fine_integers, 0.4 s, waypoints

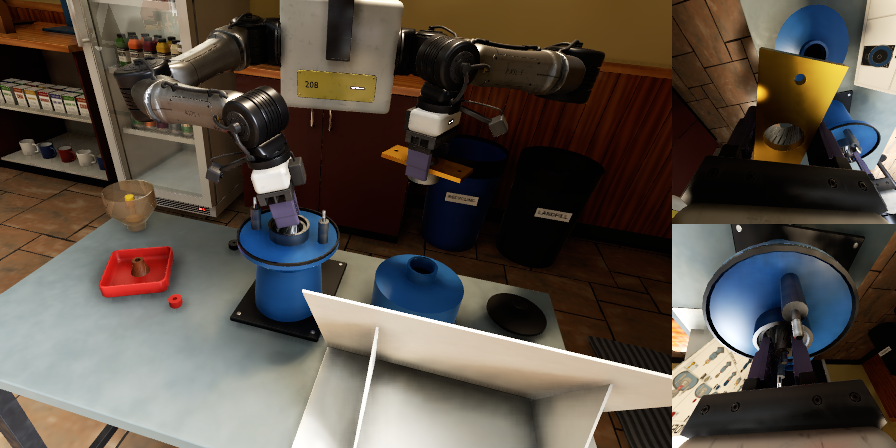R 592 -58 201, -2 26 -97, -100 -8 0, 20. L 510 179 275, 0 0 -100, 82 -58 0, 58. Camera 1156 25 552, -84 0 -54, -4 100 6
59170,-5838,20061,-21681,20018,2859,2039,51039,17875,27501,-27899,-14439,-48,5765

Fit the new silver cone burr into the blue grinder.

59179,-5842,20154,-21846,19925,2822,3139,51079,17870,27668,-27901,-14438,-49,4687
